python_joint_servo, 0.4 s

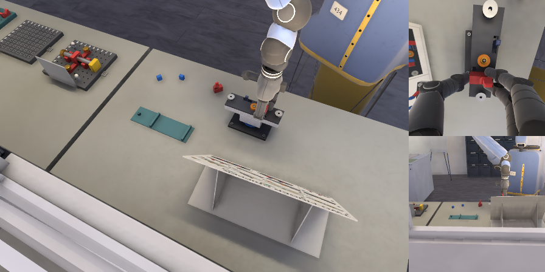R joints 136 12 -125 119 -50 30 -11, 608 33 970, -1 -1 -100, -91 -40 1, 27, tips 0 -24 175, 15 26 177, -15 25 178. Torso joints 554. Base. Camera 1089 377 1746, -29 -44 -85, -77 63 -6
arm.servo_j([2.372, 0.208, -2.176, 2.071, -0.866, 0.517, -0.189])
arm.gripper.move(0.027)
arm.move_thumb(0.000, -0.024, 0.175)
arm.move_index(0.015, 0.026, 0.177)
arm.move_middle(-0.015, 0.025, 0.178)
torso.move(0.554)
base.move(0.000, 0.000, 0.000)

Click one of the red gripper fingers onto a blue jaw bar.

arm.servo_j([2.373, 0.206, -2.170, 2.071, -0.868, 0.519, -0.185])
arm.gripper.move(0.012)
arm.move_thumb(0.000, -0.004, 0.168)
arm.move_index(0.015, 0.007, 0.172)
arm.move_middle(-0.015, 0.007, 0.172)
